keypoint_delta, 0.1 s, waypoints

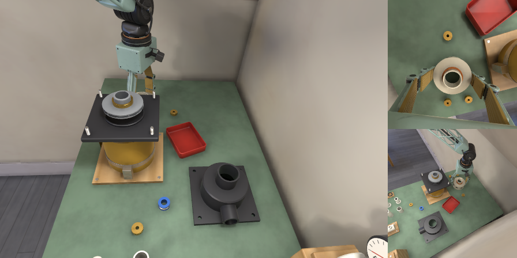R -148 538 674, 0 100 0, -32 0 -95, 111. Camera 581, 7 70 71, 100 -9 0

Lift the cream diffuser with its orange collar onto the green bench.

R500502500506499518494500482
